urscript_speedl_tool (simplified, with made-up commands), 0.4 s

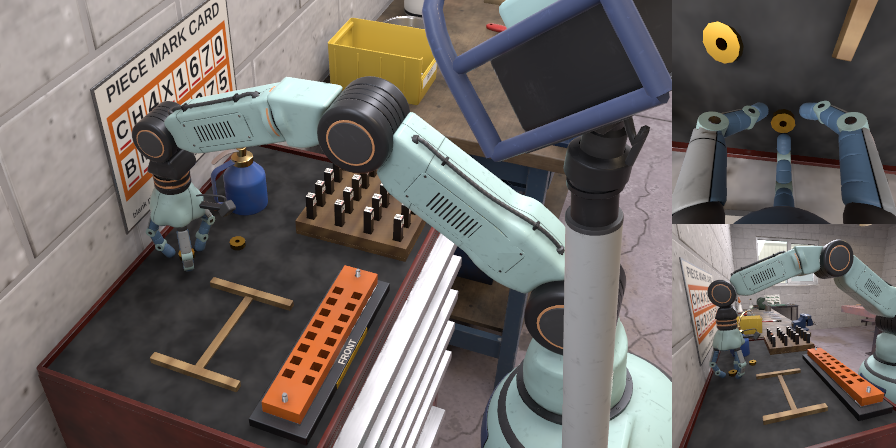R -284 918 1042, -1 100 0, -69 0 -72, 42, tips 0 -29 147, 25 15 146, -25 14 146. Base. Camera 933, -1 64 77, 100 2 0

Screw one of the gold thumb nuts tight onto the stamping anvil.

speedl(in_tool([0.000, 0.000, 0.000, 0.00, 0.00, 0.00]), a=5)
rq_move(198)
set_thumb([0.000, 0.018, 0.000])
set_index([-0.014, -0.007, 0.000])
set_middle([0.012, -0.007, 0.000])
set_base([0.000, 0.000, 0.000])
